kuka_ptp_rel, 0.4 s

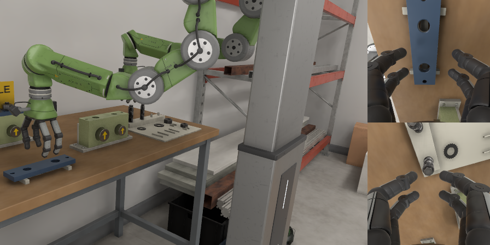R joints -8 18 53 27 139 121 -18, 608 -122 130, 0 0 -100, -97 25 0, 33, tips 18 -25 147, 18 24 146, -18 25 147, -18 -25 147. L joints 31 -9 48 64 133 130 -78, 436 414 68, 0 0 -100, 100 0 0, 70, tips 18 44 147, 18 -42 147, -18 -42 147, -18 43 147. Torso joints 829. Base. Camera -428 957 426, 54 -80 -25, -81 -58 9

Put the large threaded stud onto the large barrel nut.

R: PTP_REL {A1 -0.23, A2 0.97, A3 -3.96, A4 0.61, A5 2.02, A6 -3.62, A7 2.26}
R: GRIP(33.3)
L: GRIP(70.3)
